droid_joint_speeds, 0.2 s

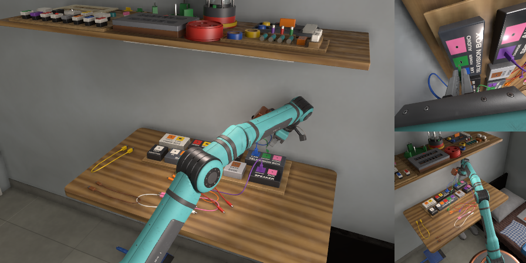R joints 12 39 51 24 101 -115, 973 -100 94, -12 43 -89, -96 -27 0, 7. Base. Camera -248 -594 864, 71 52 -48, 59 -81 1

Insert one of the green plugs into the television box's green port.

[0.01, -0.08, 0.21, -0.03, -0.16, -0.04, 1.00, 0.000, 0.000, 0.00]
